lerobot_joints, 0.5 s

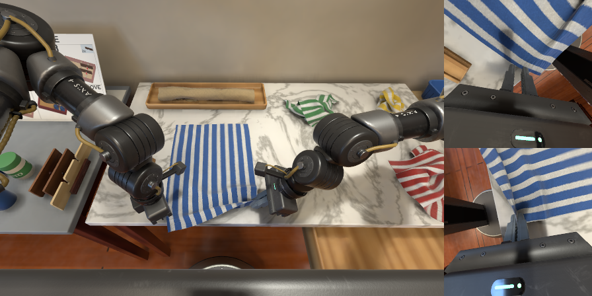R joints 81 35 -104 139 -53 -23 -88, 326 -95 847, 0 47 -88, 100 0 0, 2. L joints 96 15 -120 143 -67 -18 152, 308 163 841, 0 0 -100, -87 -49 0, 15. Torso joints 707. Base. Head 0 54. Camera 123 0 1392, 58 0 -81, 0 -100 0
{"right_j1.pos": 80.8, "right_j2.pos": 35.2, "right_j3.pos": -104.1, "right_j4.pos": 138.8, "right_j5.pos": -52.9, "right_j6.pos": -23.2, "right_j7.pos": -87.8, "right_grip.pos": 2, "left_j1.pos": 96.5, "left_j2.pos": 14.9, "left_j3.pos": -119.8, "left_j4.pos": 143.0, "left_j5.pos": -67.1, "left_j6.pos": -18.0, "left_j7.pos": 152.3, "left_grip.pos": 14, "t1.pos": 706.6, "forward.pos": 0.0, "left.pos": 0.0, "turn_left.pos": 0.0, "pan.pos": 0.1, "tilt.pos": 54.4}

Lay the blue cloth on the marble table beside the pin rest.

{"right_j1.pos": 80.8, "right_j2.pos": 35.1, "right_j3.pos": -104.1, "right_j4.pos": 138.8, "right_j5.pos": -53.0, "right_j6.pos": -23.3, "right_j7.pos": -87.6, "right_grip.pos": 0, "left_j1.pos": 113.2, "left_j2.pos": 3.6, "left_j3.pos": -145.5, "left_j4.pos": 143.8, "left_j5.pos": -35.5, "left_j6.pos": -21.3, "left_j7.pos": 140.3, "left_grip.pos": 20, "t1.pos": 706.5, "forward.pos": 0.0, "left.pos": 0.0, "turn_left.pos": 0.0, "pan.pos": 0.2, "tilt.pos": 54.4}
